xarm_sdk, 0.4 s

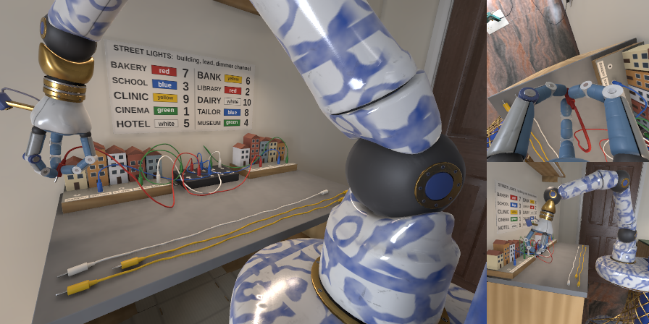R 516 349 135, 19 19 -96, 64 -77 -3, 7, tips 0 -11 142, 11 3 133, -12 4 133. Base. Camera -41 297 279, 79 -57 -25, -57 -82 4
arm.set_servo_cartesian([516.1, 348.6, 135.5, -178.5, -15.8, 39.1])
arm.set_gripper_position(45)
arm.move_thumb(0.0, -10.8, 141.8)
arm.move_index(10.8, 3.5, 132.9)
arm.move_middle(-12.4, 4.2, 132.6)
base.move(0.0, 0.0, 0.0)

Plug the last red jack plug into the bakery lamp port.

arm.set_servo_cartesian([582.0, 340.8, 136.6, -191.2, -13.7, 67.9])
arm.set_gripper_position(0)
arm.move_thumb(0.0, -4.8, 139.1)
arm.move_index(-5.4, -1.6, 120.0)
arm.move_middle(3.1, -1.5, 120.5)
base.move(0.0, 0.2, 0.0)
